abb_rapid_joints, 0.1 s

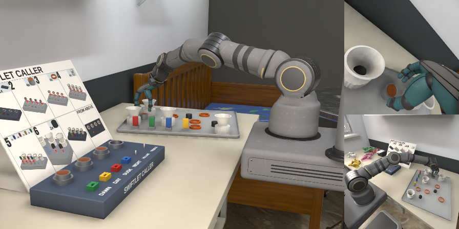R joints 13 73 -45 48 69 42 -40, 633 -310 51, 0 0 -100, 94 -34 0, 46, tips 12 10 105, 20 68 105, 5 68 105. Torso joints 531. Base. Camera 73 1064 395, 30 -92 -24, -95 -31 1
MoveAbsJ [13.3,72.7,-45.3,47.6,69.1,41.6,-39.9], vmax, fine, tool0;
g_MoveTo 45.6;
Set_thumb [12.1,10.0,104.6];
Set_index [19.9,68.1,104.9];
Set_middle [5.3,68.2,104.8];
Set_torso [531.4];
Set_base [0.0,0.0,0.0];

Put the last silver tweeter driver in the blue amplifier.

MoveAbsJ [13.8,74.4,-44.2,47.1,69.7,40.0,-40.7], vmax, fine, tool0;
g_MoveTo 41.5;
Set_thumb [13.1,14.0,104.6];
Set_index [19.9,65.1,104.9];
Set_middle [5.3,66.2,104.8];
Set_base [0.0,0.2,0.0];
